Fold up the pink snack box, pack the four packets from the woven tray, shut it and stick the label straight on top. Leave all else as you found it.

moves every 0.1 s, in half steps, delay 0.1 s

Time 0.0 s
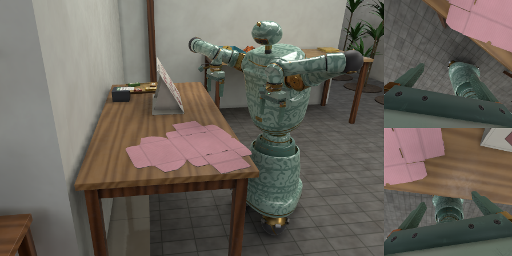C524 R532624657500600501451499587110e505567724 L590626571500600500450499587110e660559556

hold
R502494500 L502494500e501486506
R502484502e506484503 L502484502e499456518
R504468503e511468506 L504470503e498428528
R504456503498500502500e517456507 L504456503e497414532
R502448500e519448507 L504446503500500502500e499412534
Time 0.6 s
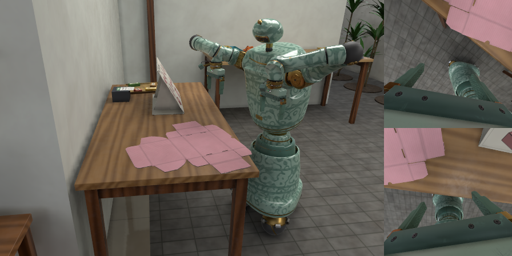C524 R532620657500600501451499587110e507564724 L590621572500600500450500587110e660551559

R502446500e519448507 L502446500e498418530
R502448502e518448505 L502448500e496426524
R500454502e518450505 L500454500e495434519
R500458500e516454504 L502456500e496442516
R500458500e516456502 L500458500e496444514
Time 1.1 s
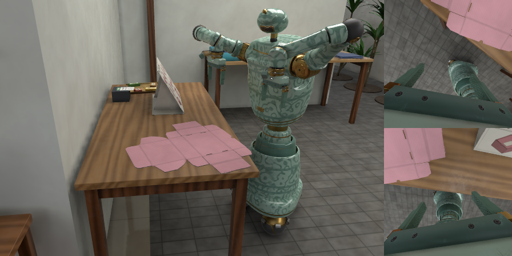C524 R532607657499600500451500587110e512550726 L591608572499600500450499587110e659530567

R500456500e516454502 L500458500e496444514
R502458500e514456502 L502458502e494446513
R502458500e514454502 L500456500e496446512
R500454500e516452502 L500454500e494446511
R498454500e514452502 L500456500e494446511
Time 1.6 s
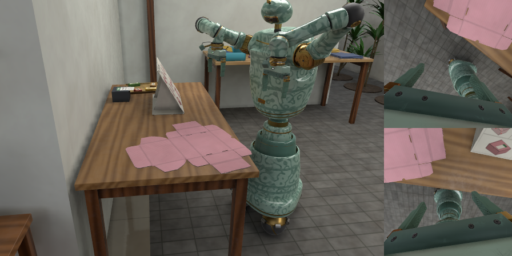C524 R532595657499600500451500587110e515538727 L591597572499600500450499586110e658516570

R500458500e514454502 L500458500e492448511
R500466500e512458500 L500464500500500498500e491452509
R500476500e508466499 L500474500e489460504
R498488500502500498500 L500488500e491476503
hold
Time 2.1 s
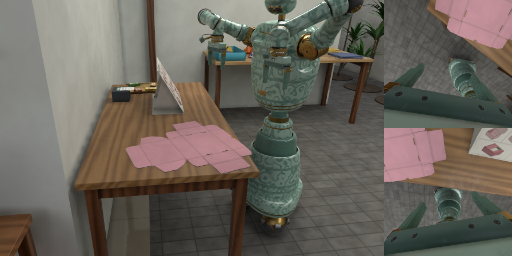C524 R532587657499600500451499587110e519527728 L590588572500600500450500587110e656503572

R500500500500500500500 L500500500
hold
hold
hold
R502498500
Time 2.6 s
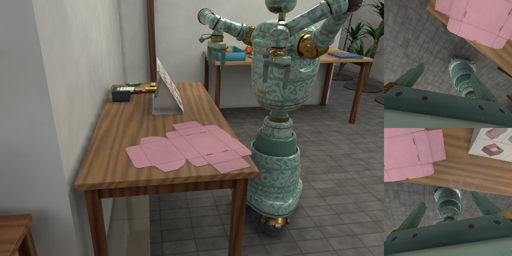C524 R532587657500600501451499587110e519526727 L590588572500600500450500586110e655502573

R506498499499502496500
R515498496495506491500e499500506
R521498493494510489500e499500506
R530498490492514485500e499502504
R539496486491518476500e499502506
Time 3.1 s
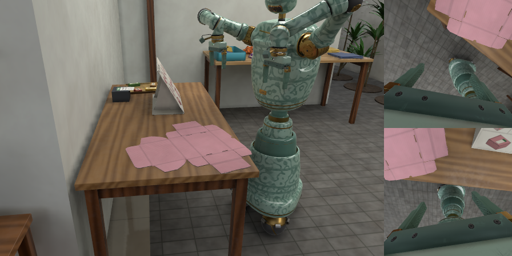C524 R535587655506600497456505589110e519526728 L590588572500600500450500587110e655502573

R545492480488524470500e499502510
R552486477487530466500e498502512
R560482475488534462500e496508514
R565474471488538456500e495508518
R566462465490544448500e495508518
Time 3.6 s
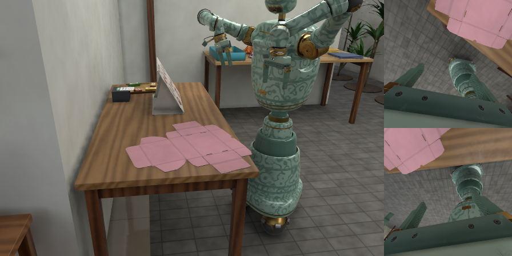C524 R548584649531593482484524596110e518527730 L590588572500600500450500586110e656502573

R564450461491552440500e497506520
R561440457494558434500e495512519
R551428453499562427500e495514519
R538416449504564420500e495514521
R520412448507568412500e497512522
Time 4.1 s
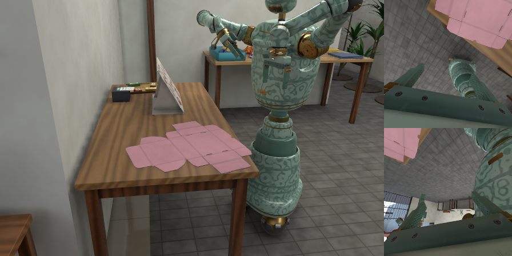C524 R563569638561565454545520587110e517529734 L590588572500600500450500587110e656502573

R500408447512570407500e496512524
R477408448517572401500e496514524
R455414451522572396500e496516524
R434430454524572390500e497516522
R413448459527570389500
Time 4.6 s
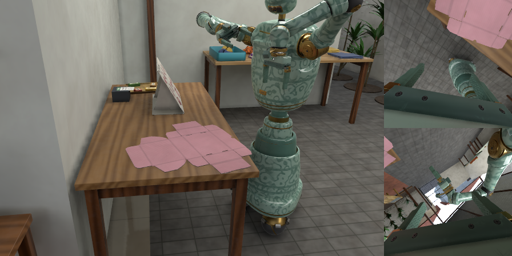C524 R558547625556521419577450540110e517531740 L590588572500600500450500586110e656502573

R398472465529570387500
R387498471531570387500
R384528477533570388500
R388556481534570392500e495516491
R399582489536570396500e491518480
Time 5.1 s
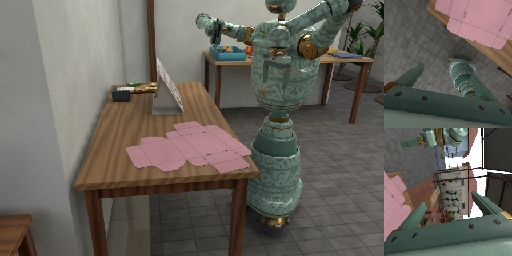C524 R531545616509512401502401488110e516534743 L590588572500600500450500587110e656502573

R411602499539568403500e494520473 Le500498500
R428616509540566409500e495518469
R446628520543566415500e495518465
R461632533546566422500e496518461
R475632545547564428500e495524465
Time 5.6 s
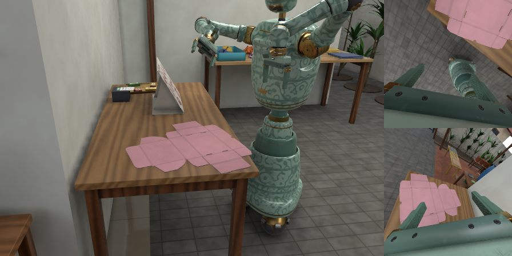C524 R511574618477552418420442485110e515539736 L590588572500600500450500587110e655501573

R486624556546560436500e497524467
R496610568547558444500e498520473
R505598576546556452500e499518478
R509584578545552458500e499520480
R509568574542546464500e500514488
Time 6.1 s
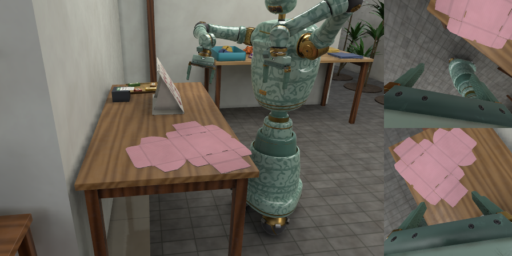C524 R509603635481589459403490522110e514545729 L590588572500600500450500587110e656502573

R512558569539540469500e500516488
R511544560534534477500e500516488
R512534552529528482500e499514490
R510524544524522485500e499510492
R507516533518516490500e500504498
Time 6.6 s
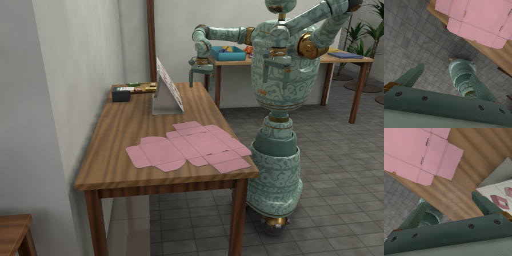C524 R512616651496600492414500551110e513549727 L590588572500600500450500586110e656502573

R507512523511510494500e500504498
R504504511507504497500e500502498
R503502505
hold
hold
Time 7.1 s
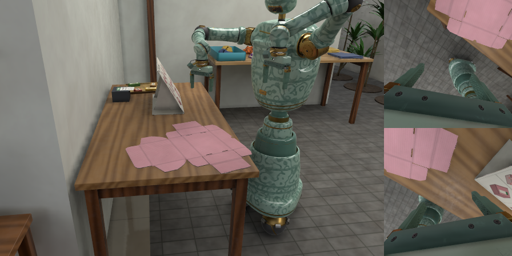C524 R513618655500600500417500556110e513550726 L590588571500600500450500586110e656502573

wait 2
B500501499
B503507496
B507516489
B511526482
B515536475
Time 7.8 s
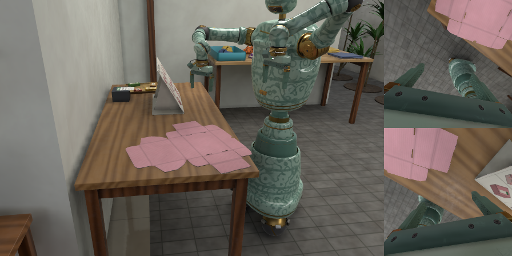C524 R513618654500600500418500557110e514550725 L589587570500600500451500587110e654502569

B519545470
B523552465
B525557461
B527560458
B528563457
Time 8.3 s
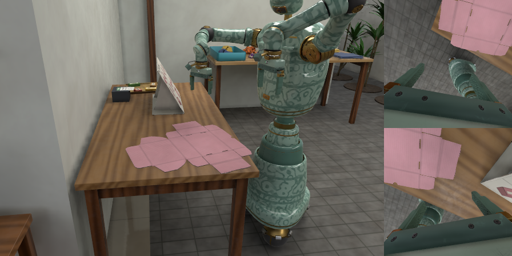C524 R512618642500600500425500566110e521550712 L578588549500600500461500592110e643502542

B529563456
B528562457
B527559460
B524555463
B521548467
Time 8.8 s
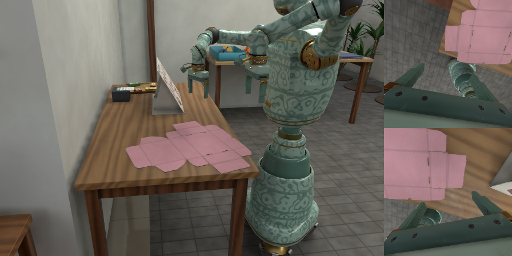C524 R507618626500600500436500577110e528550695 L558588524500600501476499597110e621502507

B517540472
B513531478
B509522485
B505512493
hold
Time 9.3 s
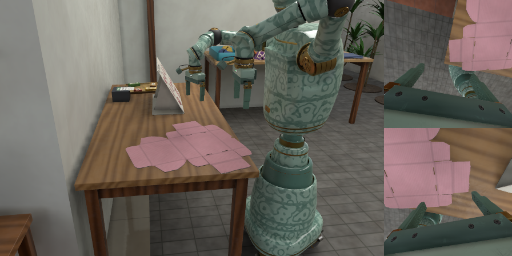C524 R504618617500600500443500582110e531550683 L545588511500600501485499599110e606502488

hold
hold
hold
hold
hold
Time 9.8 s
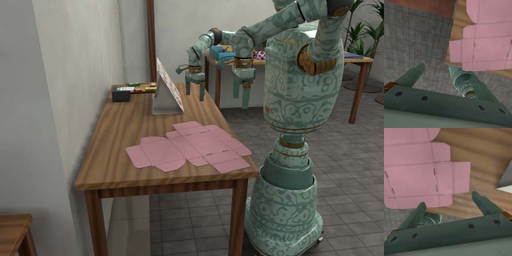C524 R504618617500600500444500583110e531550683 L545588511500600500485500599110e606502488

hold
hold
L503500494500498500500
L504498484500494502500
L508498471501490504500
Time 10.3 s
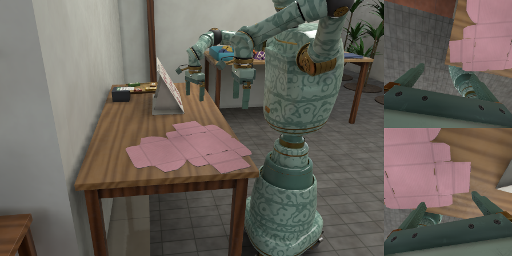C524 R504618617500600500444500583110e531550683 L545588510500600500485500599110e606502487

L514500458503484505500
L520504446505478507500e547526469
L523510439505474507500e556536462
L530520438507472507500e560546460
L533532440511472506500e563558459
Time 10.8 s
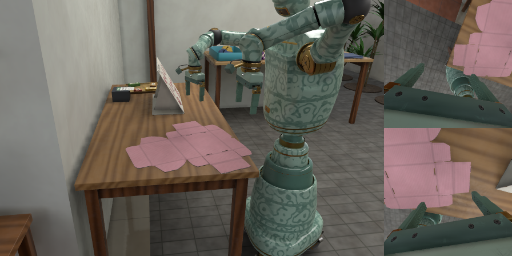C524 R504618617500600500444500583110e531550683 L548589499495600504470495595110e617507481

L536544449514472504500e561572457
L536560463518474503500e555586458
L529574484520476501500e542598460
L519586507522482499500e528612464
L507592531523490497500e509618469
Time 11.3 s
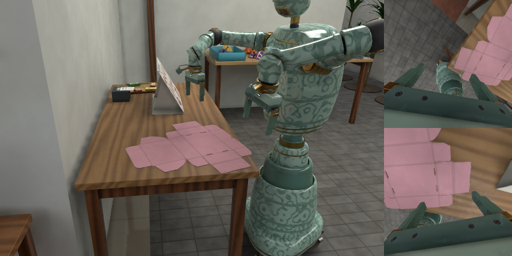C524 R504618617500600500444500583110e531550683 L557602487489598517448480583110e631527469

L495594558521498495500e485620476
Re500502500 L484590579519504495500e462614484
L473582597515512494500e443608491
L468570608511520496500e423592501
L467558612505526497500e407576510
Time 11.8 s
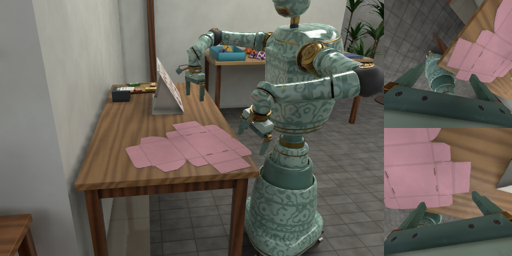C524 R504618617500600500444500583110e531551683 L554625503493594534447467578110e626558464

L467544610498530500500e400556517
L471536603492534501500e395538525
L472526591486534502500e393518528
L475520575481532503500e396500533
L477514557479532505500e406488535
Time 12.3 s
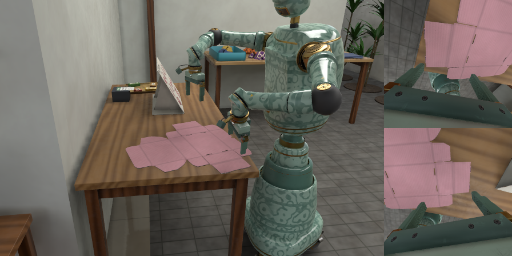C524 R504618617500600500444500583110e531551683 L546637530504595531469471591110e599571469

L480510541477530507500e418478534
L482506528476526509500e428472536
L483502518476520509500e441470532
L484500510479518507500e454472525
L487500504483514506500e464476523
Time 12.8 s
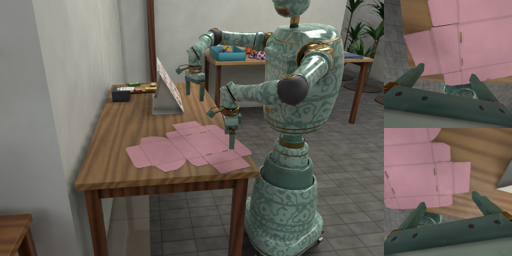C524 R504618617500600500444500583110e531551683 L541640540503599510494490599110e578566478

L490498501489510506500e475480519
L494498499493506505500
hold
hold
hold
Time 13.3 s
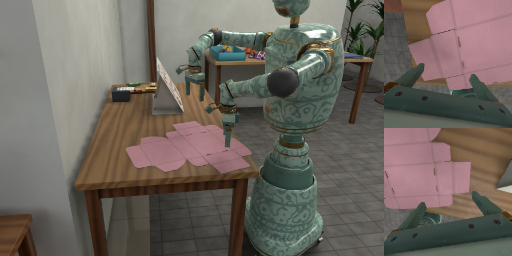C524 R504618617500600500444500583110e531551683 L538640541500600500503500600110e573562482

hold
R502540498500500500460 L502536500500498498460
R501582494500500500460 L502570500500498498460
R501606492500500500460 L502558500500500500460
R501602492500500500460 L502520500500500500460
R503602492500498500460 L502500500500500500460
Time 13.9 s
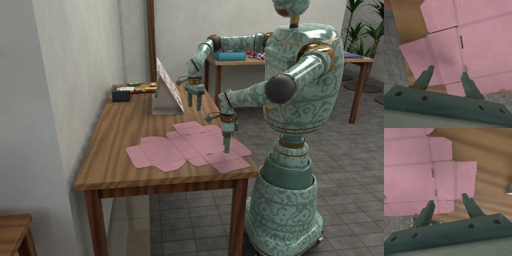C524 R504635615500600500444500583053e530559681 L538650541501600500502500600053e572567484

R503596494500498502476 L502498500500500500477
R503562496
hold
R500500500
hold
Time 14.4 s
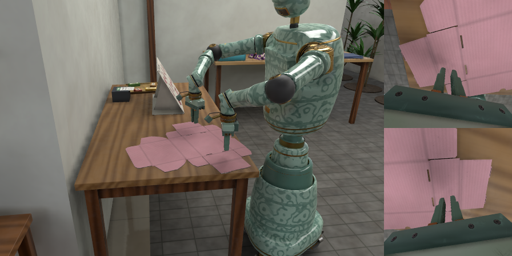C524 R504650614500600500443500582014e531571677 L538650541501600500502500600014e572567484

hold
hold
R502530500 L500528500500500502500
R504558503 L500556500
R504558503 L502556500
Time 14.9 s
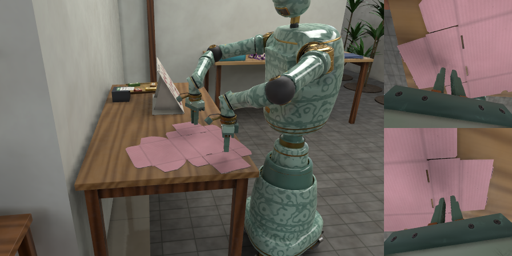C524 R504655614500600500443500582014e531572677 L538654541500600500502500600014e572569484

R500536500 L502534500
R500516500 L502516500
hold
hold
R503504505500502498500 L500506500
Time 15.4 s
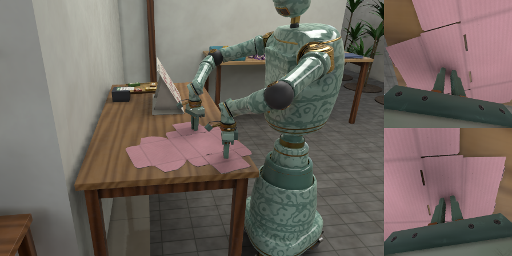C524 R504661614499600500443500582014e532577675 L538660541500600500502500600014e572573485

R518504517500512498500 L491506505500510500500
R535506534500522500500 L480506511500520500500
R548506548500528500500 L469504518498530500500
R555506551500532498500 L462504523498532500500
R554506546500532498500 L462504523500532500500
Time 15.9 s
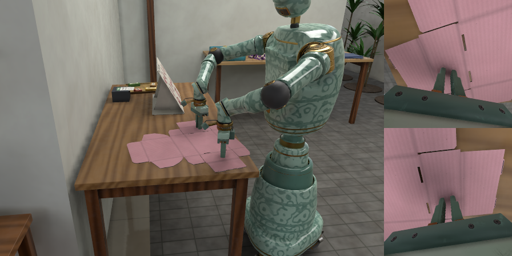C524 R511661621499600500456500590014e533576682 L534660543500600500518500598014e569574488

R547506537500528498500 L468504522500526500500
R529508523 L480504513500516502500
R515506510501506496500
hold
hold
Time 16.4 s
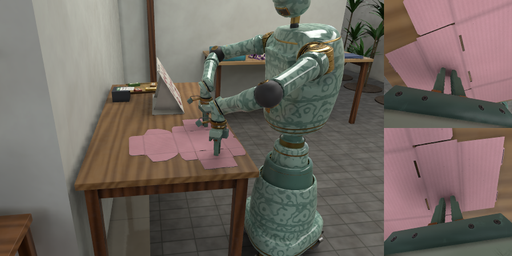C524 R519661627500600500471500596013e536575690 L529660546500600500533500594014e565574492

hold
R515478506498502498508 L508478501500494500504
R530452513496504497538 L522454503502484500523
R560446519490510499500 L552454506508466501500
R585468525486514496511 L582470508510450499519
R576510521488512496500 L594482508512440500500
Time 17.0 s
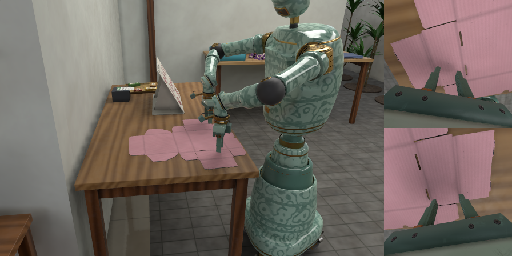C524 R525654629501600496474504597051e538571697 L534653547500600502521498598037e567571489

R549546511492506497500 L588492509512442500503
R522552503496502497500 L564524507508458499500
R508536499 L536552505504478499500
R500516498 L513552506502492498500
L503536505
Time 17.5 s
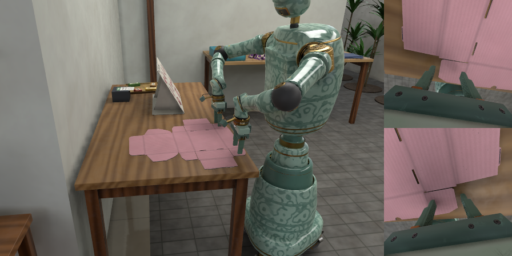C524 R536661632502599490480510597060e543577703 L552656549497600509480490598060e577574481

L500516502
hold
hold
hold
hold
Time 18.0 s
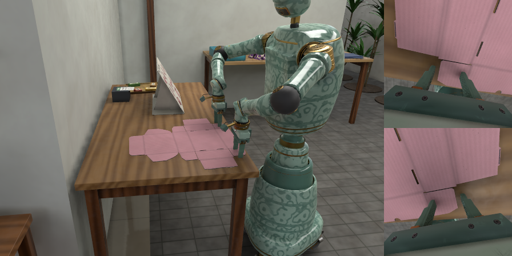C524 R536661632502600491480509598059e542577702 L552660549498600508480491598060e576576483

R503508490 L499510508504500501500
R505508482 L498510516
R506508475 L496510524
R506506471 L496508528
R503500478 L494502523
R502492486 L496492516
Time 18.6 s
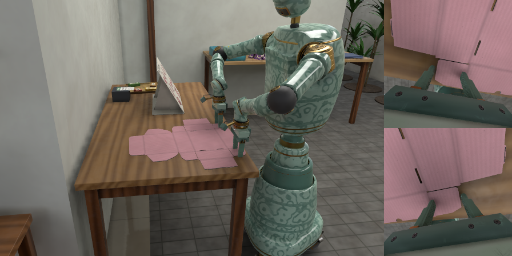C524 R537661629502600493480507598061e541577699 L552660551499600507480493598063e574577485

R502476486492500499500 L496478512508500503507
R504460484 L496462516
R507450479 L496452524
R507454477494500497507 L496454524506502501500
R500482498484500496500 L500480500516502502500
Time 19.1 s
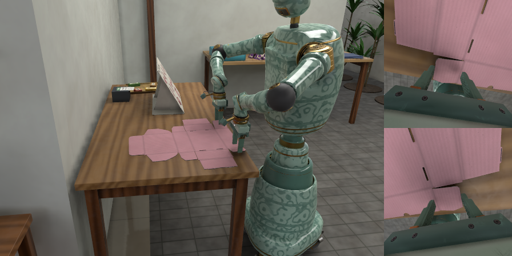C524 R537654628502600492481508598063e540574700 L552654553498600508479492597063e573574485

R494514525473500494500 L506512475527502506500
R495534534467500493510 L509534469533500507510
R497536520466500495500 L507538479533500507500
R501524494476500496490 L499526504523500506491
R504506472 L494506527e489506508
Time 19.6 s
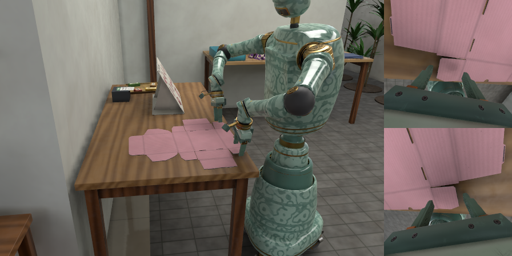C524 R537657631507595471481530593070e550576712 L553656550494595529481470593070e587576475

R506478462 L490482543
R508458463500500500480 L490458541502500500478
R513448453 L490446551
R514458445498500500490 L489456559504500501489
R510472445 L487472557
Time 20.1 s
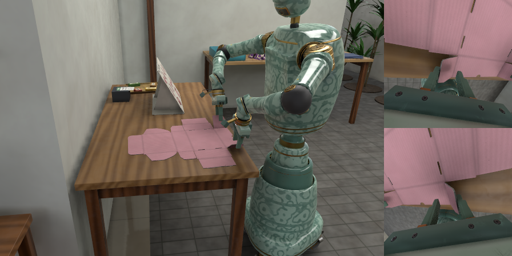C524 R538651623507594467481534592041e546576709 L551650557493594533481467592040e582574478

R513488439498500500500e467500451 L489488561
R515508438 L489508561
R513524443 L487524559
R511540451 L491540549
R508546463 L494548540
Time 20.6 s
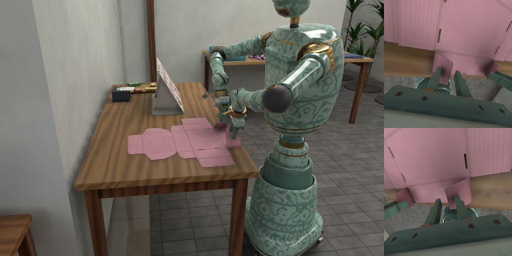C524 R541650608507594467482534592032e539578696 L548649573493594533481467592032e570578488

R506538477 L497540522
R503522490 L499524510
R502510498
R502502502 L502500500
R498476514 L504474486
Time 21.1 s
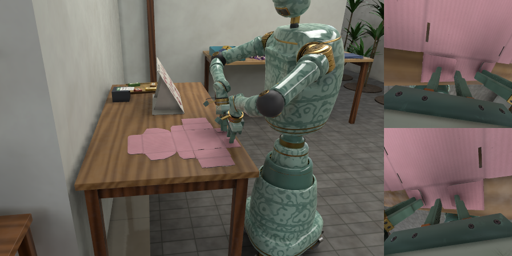C524 R542657603507594467481534592032e538583690 L546657578493594533481467592032e568583494

R495446532 L507444469
R490434551 L512432449
R486442565502500500506 L514442435498500500505
R476446569512500502500 L505446428488500498500
R463450569524500504517 L494450420477500494512
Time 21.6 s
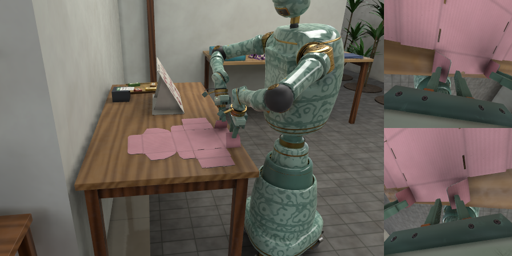C524 R540646612507594467482534592033e540575700 L548645569493594533481466592037e573575484

R444474577528498504500 L478474406473500494500
R425506584528498504504 L464506391475500494505
R419532581520500503500 L457534393481500495500
R421548571512500502504 L456550402488500496503
R424558565 L457558411492500497500e518512490
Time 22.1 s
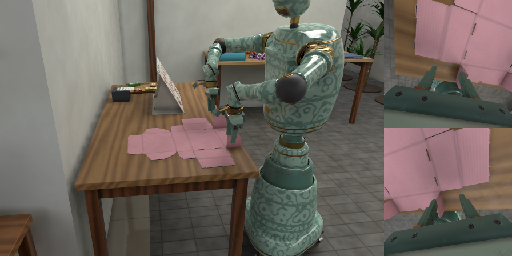C524 R525643632504599486480515597054e542566706 L542642544497599514480485597054e579566478

R426560562504500503500 L458560413494500499503e511512496
R435560555 L463558426
R447556541504500503500 L470552441
R470542522 L482542469498500502500
R489530506502500502503 L493530491
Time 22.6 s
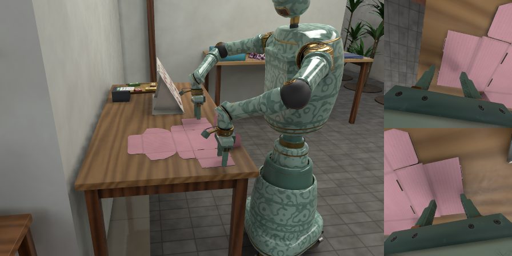C524 R507658646503599489480511597058e543573706 L532657524498599511480489597060e582570477

R500516500 L500514502
hold
hold
hold
hold
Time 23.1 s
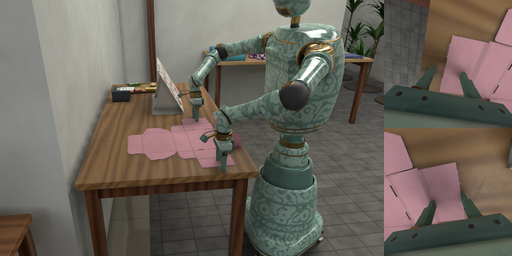C524 R506660647502600491480509598060e543574705 L531660523497600509480491597060e581571478

hold
hold
R497488508 L495486505
R494468513 L491468509
R490482513496502499500 L486478510502502500500
R494512511498502500500 L492510511
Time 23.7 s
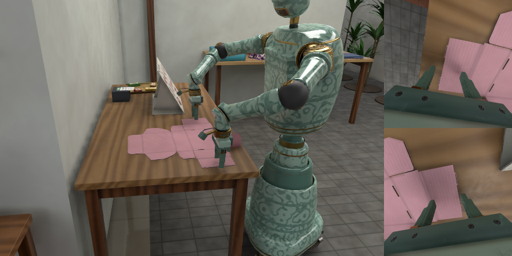C524 R505657649502600490480510598061e544573706 L529656524497600510480490597060e581570477

R497530506 L495528507
R498524500 L497524506
R500512498 L500512502
hold
hold
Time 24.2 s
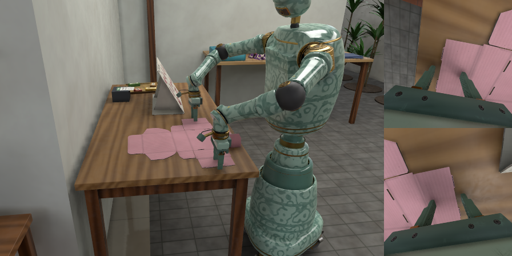C524 R504661650502600490481510598061e544574706 L528660525498600509480491598060e579572480

hold
hold
R501508490 L499508510
R503508482 L497508518
R506508475 L496508526
R506506471494500499497 L496506530
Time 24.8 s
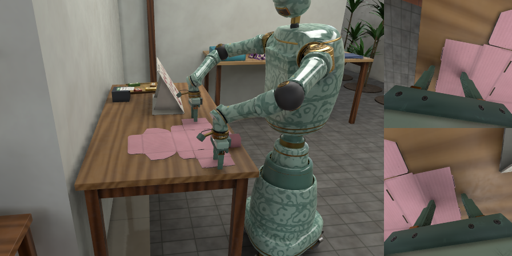C524 R504661649502600492481508598063e543574705 L528660525498600507480492598063e578572480

R503502478 L494500523
R502494484 L496494516
R502484486 L497484510
R504472486496498499500 L498472512
R507462483e496476501 L500460516
